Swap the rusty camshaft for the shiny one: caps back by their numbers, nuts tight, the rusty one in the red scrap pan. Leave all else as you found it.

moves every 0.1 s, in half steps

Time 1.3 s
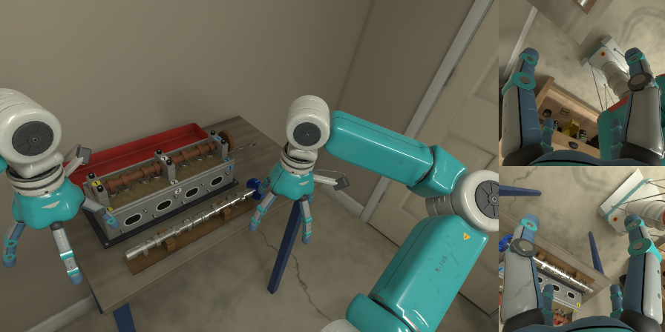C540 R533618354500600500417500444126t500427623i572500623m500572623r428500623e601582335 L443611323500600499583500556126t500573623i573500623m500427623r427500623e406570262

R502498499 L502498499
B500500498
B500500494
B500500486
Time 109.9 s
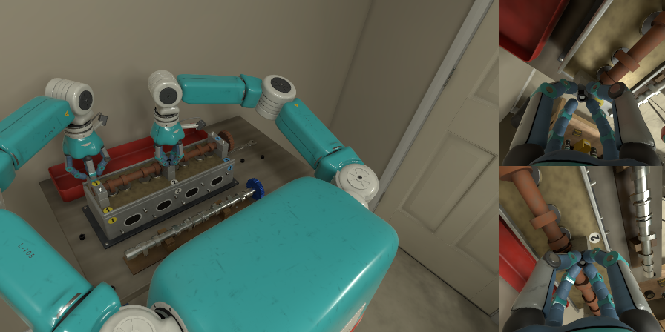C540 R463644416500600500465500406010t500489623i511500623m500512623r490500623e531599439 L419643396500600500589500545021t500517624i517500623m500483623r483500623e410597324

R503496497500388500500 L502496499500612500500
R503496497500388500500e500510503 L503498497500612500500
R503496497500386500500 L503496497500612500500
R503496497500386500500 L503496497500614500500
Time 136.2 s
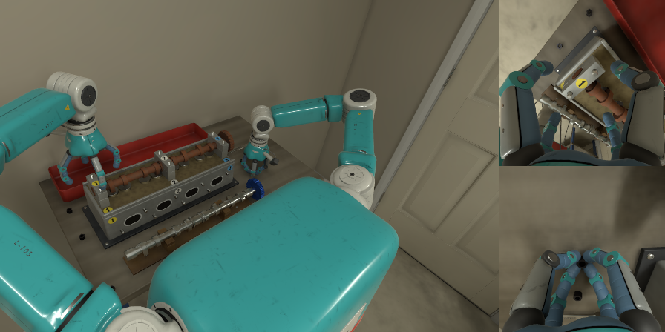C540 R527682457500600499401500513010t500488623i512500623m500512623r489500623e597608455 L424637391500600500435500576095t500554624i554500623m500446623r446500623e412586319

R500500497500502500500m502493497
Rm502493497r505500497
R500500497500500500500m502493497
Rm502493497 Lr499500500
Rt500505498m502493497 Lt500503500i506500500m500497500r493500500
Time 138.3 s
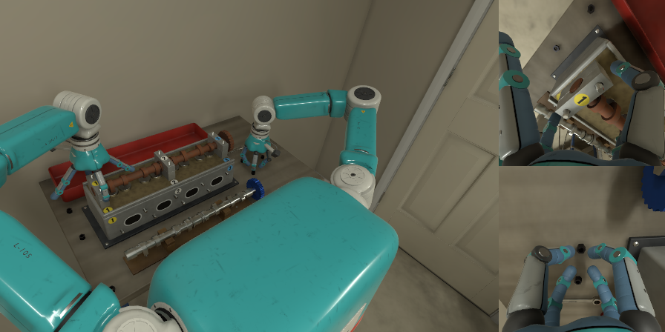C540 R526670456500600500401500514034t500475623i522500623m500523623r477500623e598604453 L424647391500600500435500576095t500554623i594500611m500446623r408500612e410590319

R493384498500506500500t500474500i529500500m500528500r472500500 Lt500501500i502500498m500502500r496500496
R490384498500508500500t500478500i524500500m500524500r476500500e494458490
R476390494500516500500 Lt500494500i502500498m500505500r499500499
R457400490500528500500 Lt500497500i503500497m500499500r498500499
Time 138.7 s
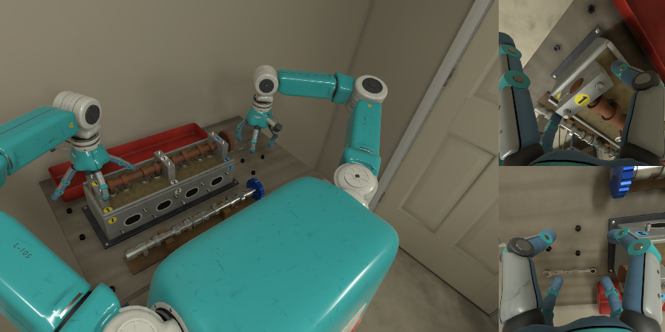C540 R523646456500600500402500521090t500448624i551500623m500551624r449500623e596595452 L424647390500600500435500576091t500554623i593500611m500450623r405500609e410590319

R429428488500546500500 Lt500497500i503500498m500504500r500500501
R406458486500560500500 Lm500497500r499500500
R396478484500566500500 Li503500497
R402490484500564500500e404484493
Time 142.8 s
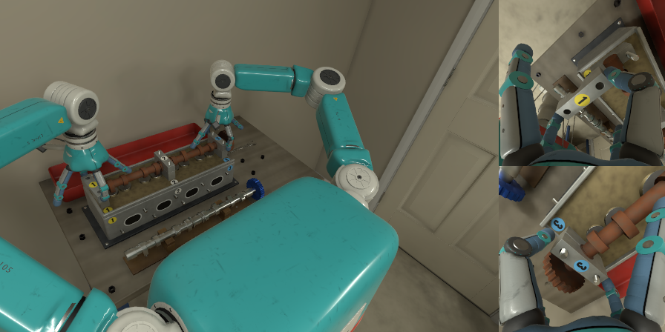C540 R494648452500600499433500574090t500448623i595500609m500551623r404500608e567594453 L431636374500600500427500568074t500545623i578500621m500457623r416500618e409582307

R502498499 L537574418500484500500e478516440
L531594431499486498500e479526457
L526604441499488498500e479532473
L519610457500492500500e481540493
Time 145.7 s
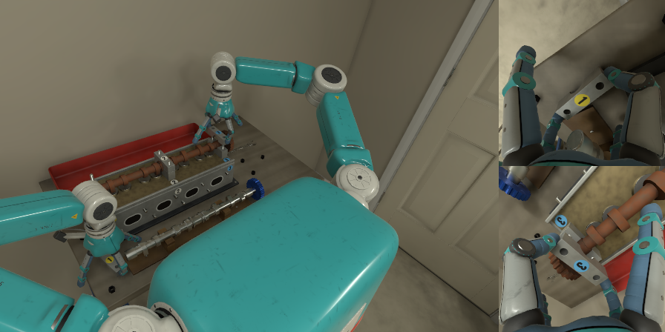C540 R494640452500600499433500574074t500456623i586500616m500543623r412500615e567592452 L438680358500600500420500560074t500545623i576500622m500457623r415500618e401598301

R506440510500490500500i495500503r506500504
R511452528500474500500
R519480562500444500500i496500502r504500502
R529504591500418500500
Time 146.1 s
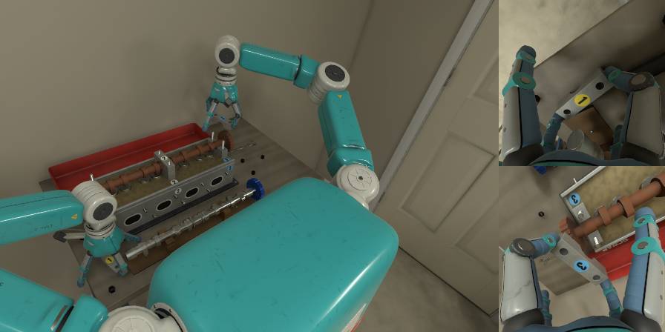C540 R497633461500600499414500551074t500456623i581500619m500543623r418500619e567590451 L438680358500600500420500560074t500545623i576500622m500457623r415500618e401599301

R536518606500406500500i496500502r503500502e516528513
R536524606500406500500i496500502r504500502e509526511
R530550590501418502500e506536513
R523580573501432502500i497500501r502500501e505544515
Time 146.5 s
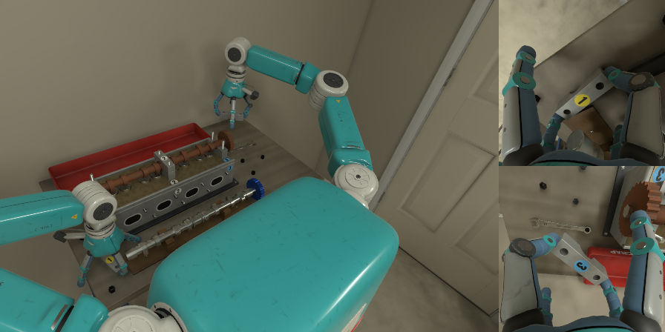C540 R504643483500600499400500490074t500456623i578500621m500543623r422500621e570597454 L438680358500600500420500560074t500545623i576500622m500457623r415500618e401598301

R521598564502440499500r502500501
R517602559502446499500
R517604557501448502500
R517600554501450502500
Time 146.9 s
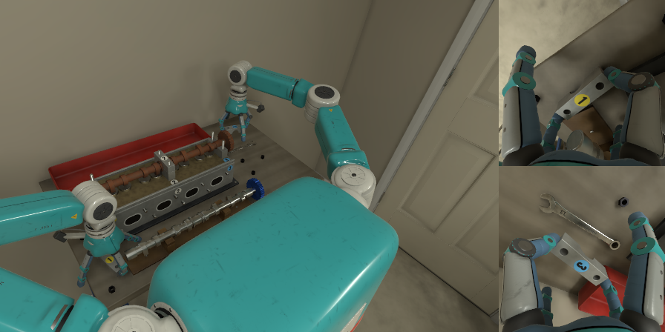C540 R508666496500600499412500452074t500456623i576500622m500543623r423500621e569609457 L438680358500600500420500560074t500545623i576500622m500457623r415500618e401598301

R514586541501462502500
R508566525500478500500
R503544510500490500500
R501524502
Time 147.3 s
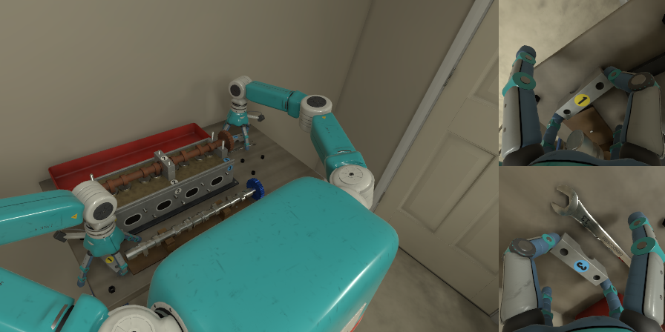C540 R509680501500600499420500439074t500456623i576500622m500543623r423500622e567618458 L438680358500600500420500560074t500545623i576500622m500457623r415500618e401598301

R500510497503500500500
hold
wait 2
R502496499t500510499m500485498
R502494499t500500501m500500501
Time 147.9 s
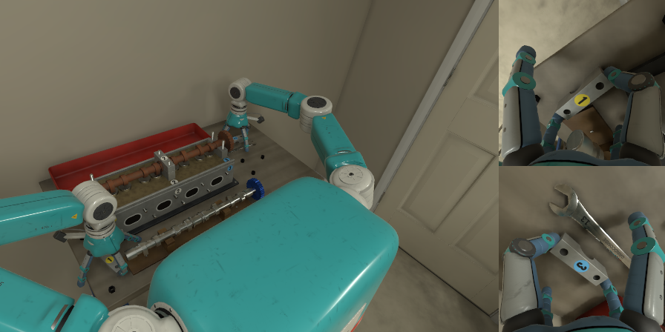C540 R509680501501600500420501440075t500455623i576500622m500544623r423500622e567618458 L438680358500600500420500560074t500545623i576500622m500457623r415500618e401598301

Rt500499500m500501500
R502488499t500498500m500503500
R499464496t500497500m500503500e502480499
R495434488500504500500t500493500i506500497m500508499r495500497e499460498
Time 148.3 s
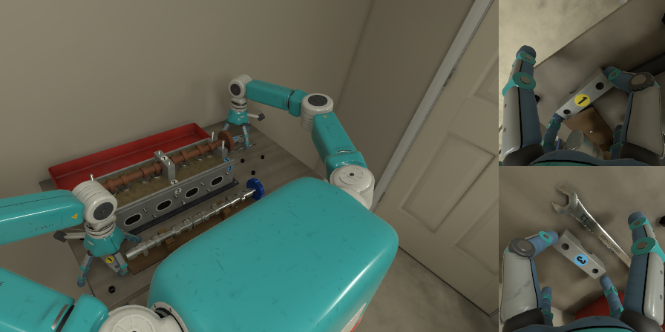C540 R509676500501600500420500440082t500452624i576500621m500547623r423500622e567617458 L438680358500600500420500560074t500545623i576500622m500457623r415500618e401599301

R484410469500514500500t500492500i511500494m500508500r489500493
R472398453500526500500i512500493r486500491
R466396442500532500500t500499500i511500493r488500492
R463396439500534500500i509500493r490500493
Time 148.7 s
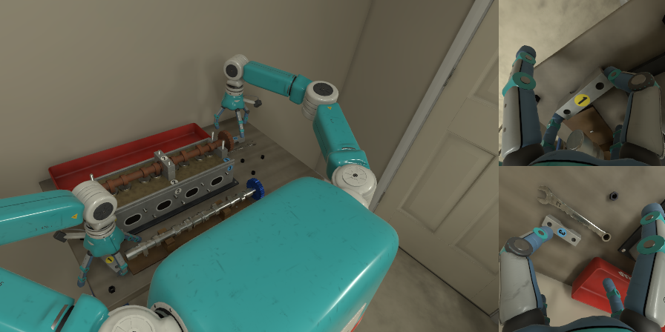C540 R502654490500600500410500456095t500446624i589500614m500554623r409500613e567606456 L438680358500600500420500560074t500545623i576500622m500457623r415500618e401598301

R461402433498534501500t500501500i507500495
R457412429498538501500i506500496r496500497
R448438415500546500500t500499500e469460482
R439464402500554500500i502500498r499500499e463466482
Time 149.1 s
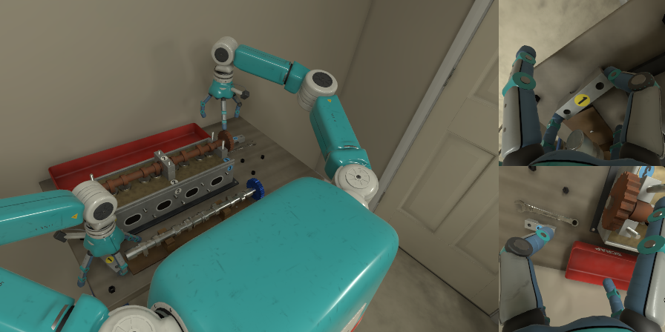C540 R492639474500600500401500486095t500446624i596500609m500554623r404500609e561597453 L438680358500600500420500560074t500545623i576500622m500457623r415500618e401599301

R436480394500556500500
R435484397500558500500
R435490397500558500500i502500498r499500499
R436496394498558501500i502500498
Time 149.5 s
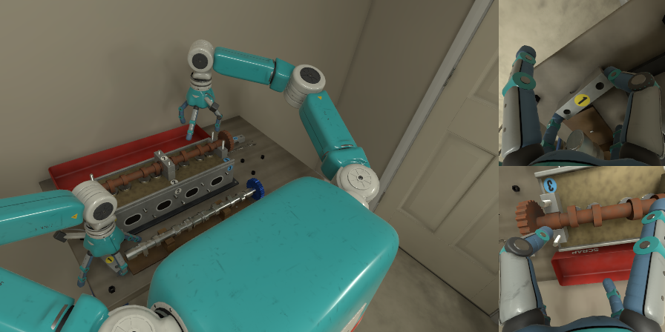C540 R477637451500600500404500528095t500446624i593500611m500554623r405500610e551593448 L438680358500600500420500560074t500545623i576500622m500457623r415500618e401598302

R434500393498558501500i502500498e439484466
R436500394500558500500e435482458
R435500397500558500500i502500498e434488454
R442502405498554501500i502500498e438490453
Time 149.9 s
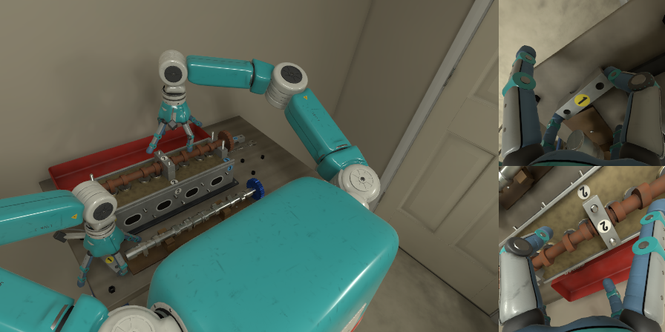C540 R463637429500600500424501565095t500446624i592500612m500554623r405500610e537590440 L438680358500600500420500560074t500545623i576500622m500457623r415500618e401598302

R457506432498538501500i504500496
R476510460500524500500
R490508482
hold
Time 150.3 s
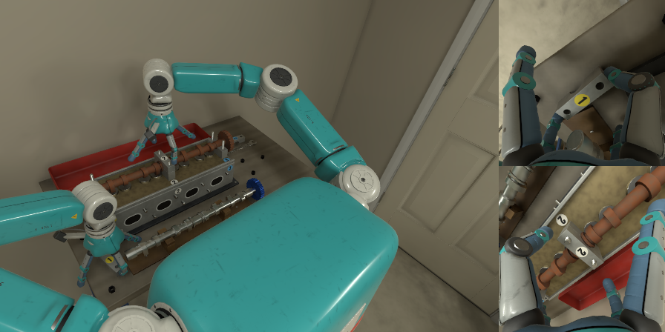C540 R458639421500600500435501576095t500446624i592500612m500554623r405500610e529589434 L438680358500600500420500560074t500545623i576500622m500457623r415500618e401599301

hold
hold
R503508500t500502500m500497500r499500499
R502520499501500502500t500509500i503500498m500488500r501500500
R502528499t500503500i504500497m500496500r499500499
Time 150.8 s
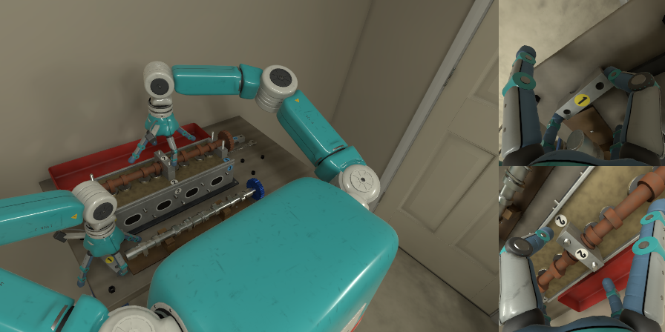C540 R458642421500600500435500576090t500448624i593500612m500551623r406500610e530590435 L438680358500600500420500560074t500545623i576500622m500457623r415500618e401599301

R502528499t500510499i502500498m500487499r500500499
R502522499t500497500i502500498m500504500r498500498
R502516499i502500498m500505500r497500497
Rt500495500m500508500r498500498
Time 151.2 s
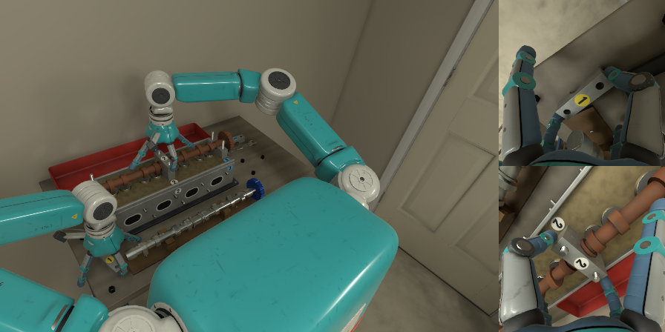C540 R458647421500600500435500576084t500450624i593500611m500548623r408500612e530593436 L438680358500600500420500560074t500545623i576500622m500457623r415500618e401599301

Rm500504500
Ri503500497r498500498
Ri503500497r498500498
R502498499t500505500i502500498m500496500r495500495
hold
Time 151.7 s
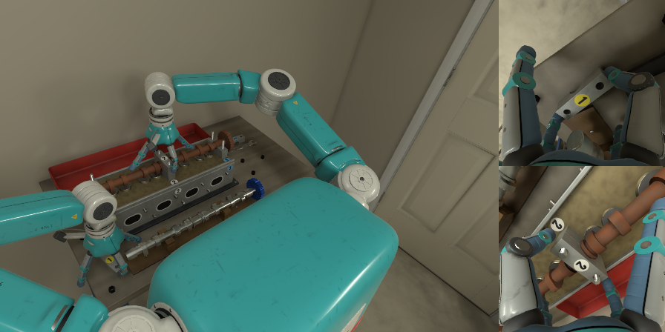C540 R458648421500600500435500576087t500450623i594500611m500550623r409500613e529593436 L438680358500600500420500560074t500545623i576500622m500457623r415500618e401599301

Rm500496500
Rm500495500
hold
Rt500501500m500495500
Rt500503500m500495500
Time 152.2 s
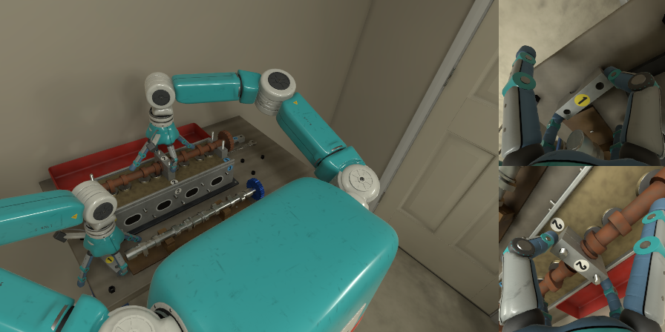C540 R458648421500600500435500576078t500453623i593500611m500545623r408500612e530593436 L438680358500600500420500560074t500545623i576500622m500457623r415500618e401599301

Rt500504500m500499500
Rt500503500m500496500
Rt500510499i501500499m500485498r498500498
Rt500516497i498500502m500474494r501500500
Rt500518497i495500504m500472493r503500502
R502494499t500520496i495500504m500471492r504500503
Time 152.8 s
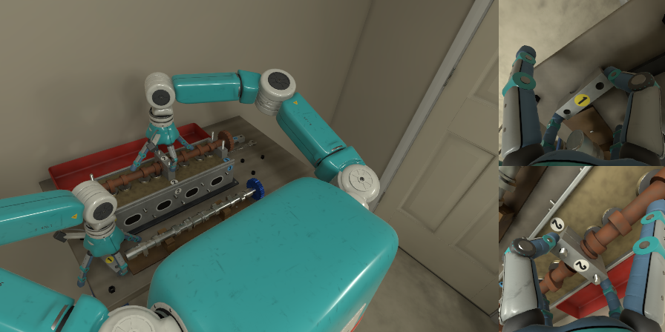C540 R458648421500600500435500576074t500455623i590500614m500543623r413500616e530593436 L438680358500600500420500560074t500545623i576500622m500457623r415500618e401599301

R502482499i495500504r503500502
R502468499i496500503
R500450497i497500502
R504438499500498500500
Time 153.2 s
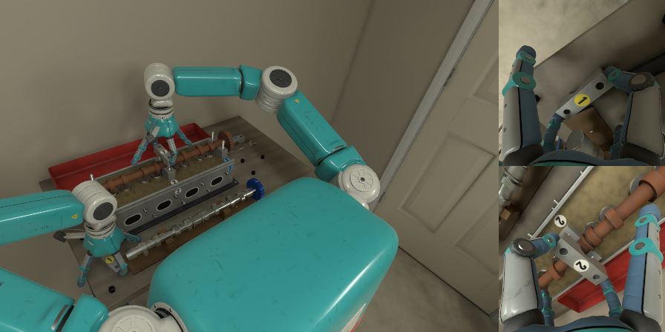C540 R458640421500600500435500576074t500455623i586500617m500543623r417500619e530591435 L438680358500600500420500560074t500545623i576500622m500457623r415500618e401599301

R520442501500494500500
R542454509500488500500i498500501r498500499e539470514
R575480520500476500500
R604506529500466500500i497500501
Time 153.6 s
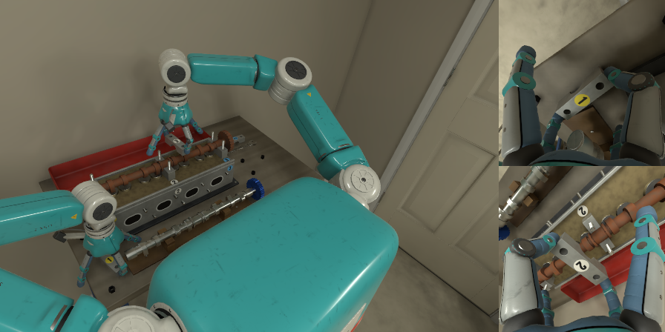C540 R470634424499600500425500567074t500455623i583500618m500543623r417500619e538586439 L438680358500600500420500560074t500545623i576500622m500457623r415500618e401598301

R621520533500462500500i497500502
R622520535500462500500i496500502
R620520532500460497500
R621524530500462497500e619514527
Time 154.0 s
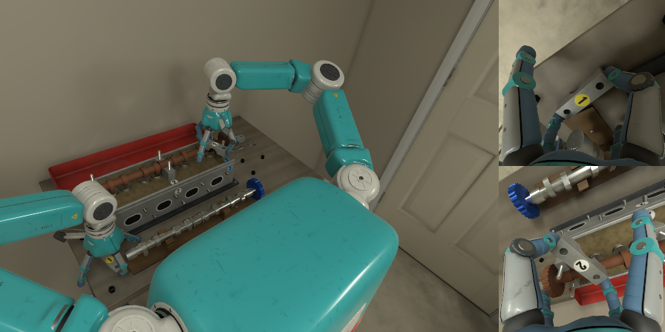C540 R496639432500600500409500542074t500455623i579500620m500543623r416500618e563589450 L438680358500600500420500560074t500545623i576500622m500457623r415500618e401598301

R618532530499462498500i498500501
R614542531499464498500
R611550531500464500500
R610554529500464500500
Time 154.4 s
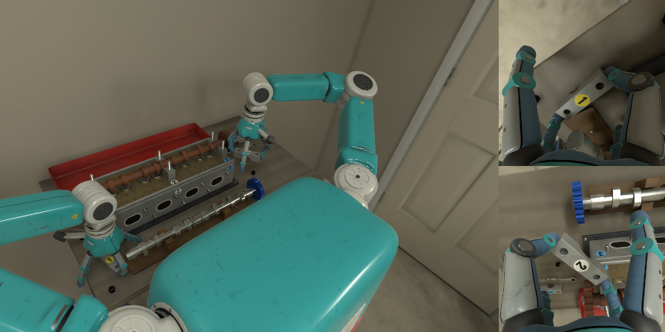C540 R521649438499600499401499516074t500455623i578500621m500543623r416500618e589595453 L438680358500600500420500560074t500545623i576500622m500457623r415500618e401599301

R606558528502466499500
R599568526502468499500
R586582523499472498500
R572590520499476498500
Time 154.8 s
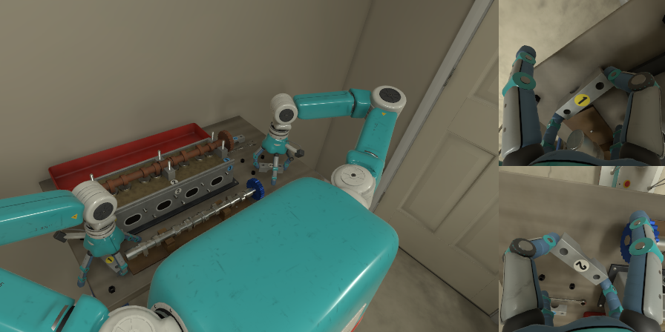C540 R541666444500600499400500494074t500455623i578500621m500543623r416500618e611600447 L438680358500600500420500560074t500545623i576500622m500457623r415500618e401599301

R549584514500484500500
R528570508500492500500e515508495
R513548502502496499500e500506503
R503526500
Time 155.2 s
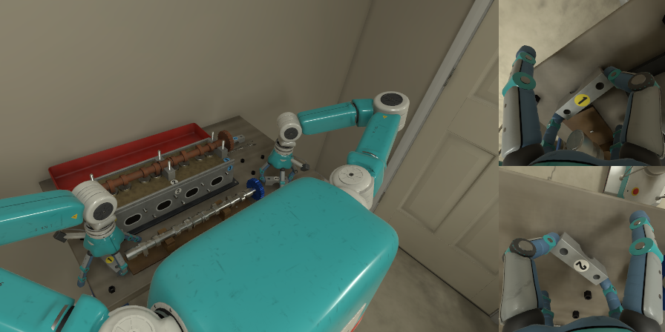C540 R546679445500600500401500487074t500455623i578500621m500543623r416500618e616603446 L438680358500600500420500560074t500545623i576500622m500457623r415500618e401599301

R502510499
hold
R502500499
hold
Lt500482497i501500500m500524495
Lt500487499i500500499m500521497r502500501
Lt500502503i498500500m500503503r505500503
Lt500518503i497500501m500483503r509500504
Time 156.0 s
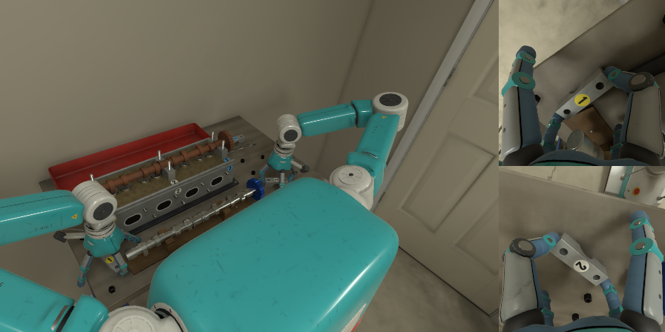C540 R546680445500600500401500487074t500455623i578500621m500543623r416500618e615604446 L438680358500600500420500560076t500546624i575500622m500457624r418500619e401599301

Lt500524500i498500501m500473500r510500504
Lt500523498i498500501m500476498
Lt500513497m500483496
hold
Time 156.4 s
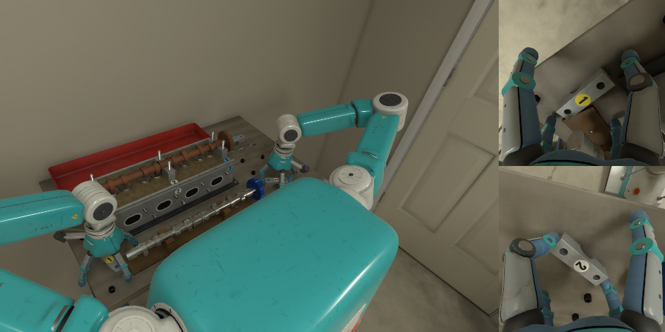C540 R546680445500600500401500487074t500455623i578500621m500543623r416500618e615604446 L438680358500600500420500560126t500571624i573500623m500432624r427500623e401599301

Lt500502499
Rt500518497i499500501m500476494 Lm500498500
Rt500513499i498500500m500480497r501500500 Lm500499500
Rt500498503i497500501m500498503r505500503
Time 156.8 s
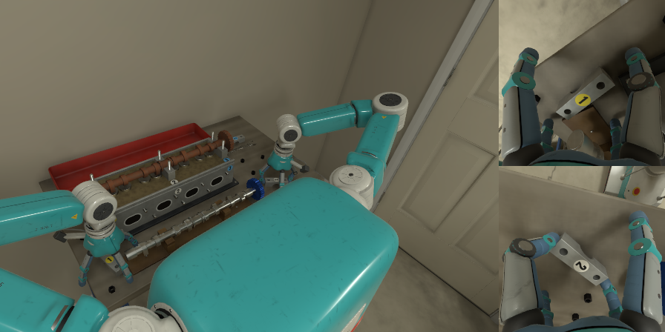C540 R546680445500600500401500487075t500455623i576500622m500543623r417500619e615604446 L438680358500600500420500560126t500573623i573500623m500427623r428500623e401599301

Rt500482503i496500501m500518503r509500504
Rt500476500m500527500r510500504
Rt500477497i498500501m500524498
Rm500517497
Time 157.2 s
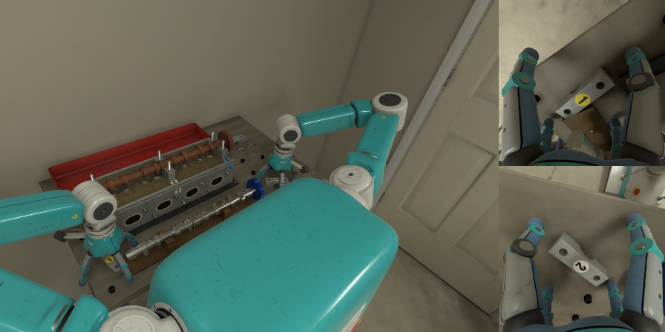C540 R546680445500600500401500487123t500430624i573500623m500567625r427500623e615604446 L438680358500600500420500560126t500573623i573500623m500427623r428500623e401599301

Rt500496499m500508498
Rt500498499
R502494499t500504500i495500500m500497499r504500500 L502494499t500495500i496500500m500504500r504500500
R502474499t500512500i488500500m500489500r512500500 L502480499t500487500i488500500m500512500r512500500
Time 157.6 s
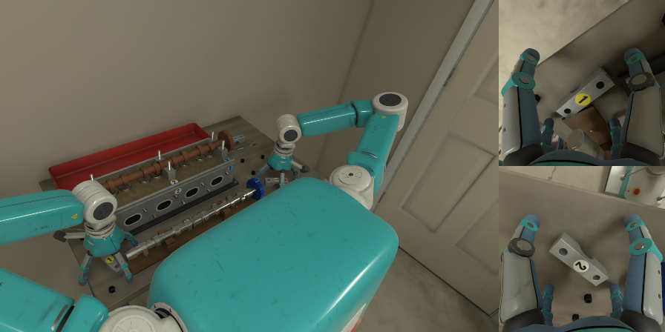C540 R546680445500600500401500487126t500430623i570500623m500570623r430500623e615604446 L438679358500600500420500560126t500570623i570500623m500430623r430500623e401598301

R499452498500498500500t500512500i488500500m500489500r512500500 L502460499i488500500m500512500r512500500
R483432499500488500500t500510500i489500500m500489500r511500500 L500440500t500490500i489500500m500511500r511500500
R465422499500478500500t500506500i489500500m500489500r511500500 L500428503t500493500i489500500m500511500r511500500
R446422496500466500500t500505500i489500500m500489500r511500500 L499420511500496500500t500495500i489500500m500511500r511500500e512460490
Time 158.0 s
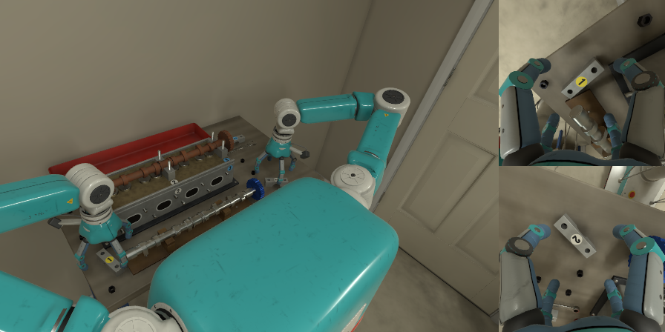C540 R541665445500600500403500476099t500443624i555500623m500556624r445500623e614601446 L438666358500600500419500559099t500557623i556500624m500445624r445500624e402593298

R436426497500458500500t500505500i489500500m500489500r511500500 L499418520500492500500t500495500i489500500m500511500r511500500e514462498
R432426498500456500500t500506500i489500500m500489500r511500500 L498420531500486500500t500495500i489500500m500511500r511500500e516466510
R431428496500456500500t500507500i489500500m500489500r511500500 L496428541500482500500t500493500i489500500m500511500r511500500e518472524
R431428496500456500500t500508500i489500500m500489500r511500500 L493432551500480500500t500492500i489500500m500511500r511500500e519474531
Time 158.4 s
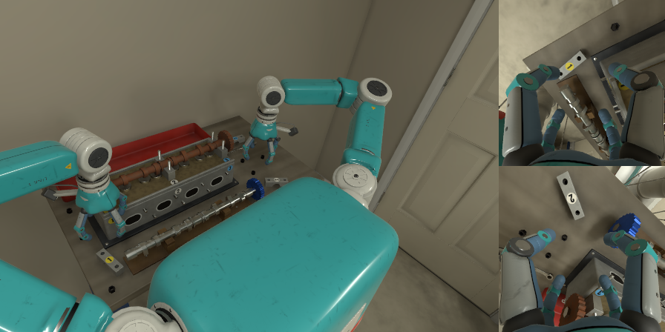C540 R526650445500600500416500446080t500450624i543500623m500543624r457500623e600597451 L437650366500600500413500550080t500550623i543500624m500457624r457500624e406586300

R429428498500454500500t500508500i495500500m500495500r505500500 L494436555500478500500t500491500i495500500m500505500r505500500e520478538
R426436497500452500500t500508500i495500500m500495500r504500500 L494438558500476500500t500491500i495500500m500505500r504500500e522478541
R421446497500448500500t500509500 L493444562500474500500t500491500
R412462496500444500500t500503499i491500498m500491498r509500498 L492462570500472500500t500497499i491500498m500509498r509500498
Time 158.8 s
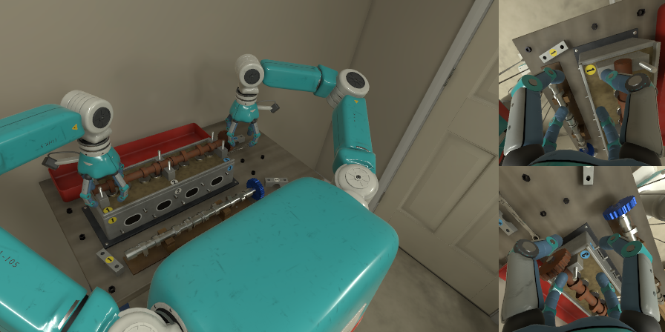C540 R509637445501600500442500418064t500460624i537500623m500537624r462500623e583594453 L435638379500600500406500533063t500539623i537500624m500463624r462500624e411581309

R405474497500440500500t500503500i499500500m500499500r501500500 L490480577502470499500t500497500i499500500m500501500r501500500
R404484496500438500500t500502500i501500500 L490492580500466500500t500498500m500499500
R407490496500440500500e407504487 L490500577501466502500
R431518496501454502500e434512491 L495526552501478502500
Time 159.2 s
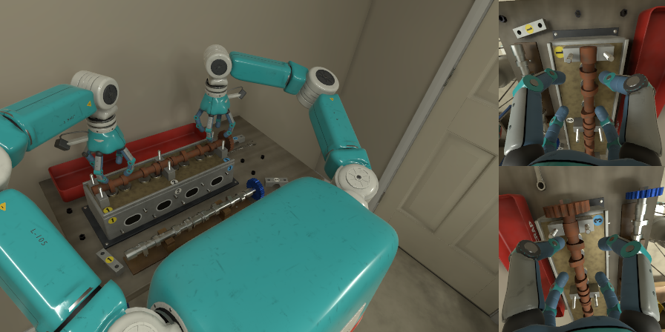C540 R489635444501600500482500402060t500463623i536500623m500536624r464500623e561595452 L433638396500600500401500510060t500537623i536500623m500464623r464500624e417582324

R458550497501470502500e465524499 L498552525501490502500
R480564499 L499556508
R494560500500496500500 L501546502
R502544499 L502530499
